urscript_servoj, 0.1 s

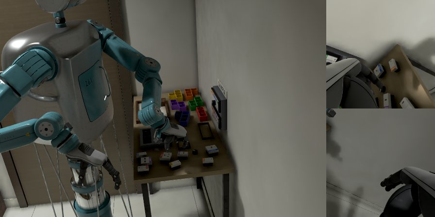R joints -47 46 40 144 48 -66 20, 276 -391 237, 0 0 -100, 100 0 0, 96, tips 15 -12 123, 21 106 124, 4 106 125. L joints 63 -7 -97 68 33 -104 107, 430 2 115, -15 23 -96, -84 -54 0, 33, tips 15 -13 124, 15 -80 126, 6 -43 74. Torso joints 416. Base. Camera 683 -1116 841, -23 87 -43, 97 21 -8
servoj([-0.8198, 0.7959, 0.7050, 2.5102, 0.8304, -1.1513, 0.3436]) # right
rq_move(0) # right
set_thumb([0.015, -0.012, 0.123]) # right
set_index([0.021, 0.106, 0.124]) # right
set_middle([0.004, 0.106, 0.125]) # right
servoj([1.0929, -0.1302, -1.6919, 1.1797, 0.5832, -1.8204, 1.8684]) # left
rq_move(166) # left
set_thumb([0.015, -0.013, 0.124]) # left
set_index([0.015, -0.080, 0.126]) # left
set_middle([0.006, -0.043, 0.074]) # left
set_torso([0.416])
set_base([0.000, 0.000, 0.0000])

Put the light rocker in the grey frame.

servoj([0.9951, -0.1833, -1.6665, 1.0180, 0.4987, -1.7745, 1.8479]) # left
rq_move(165) # left
set_index([0.015, -0.081, 0.126]) # left
set_middle([0.006, -0.043, 0.075]) # left
